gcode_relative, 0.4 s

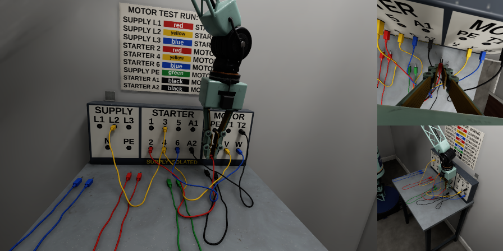R 757 -530 101, 10 8 -99, 47 -88 -2, 12. Base. Camera 155 -617 337, 93 27 -24, 29 -95 7

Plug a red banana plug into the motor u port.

G91 G1 X40.2 Y-11.2 Z-9.4 A0.2 B0.1 C-3.1 S0.0
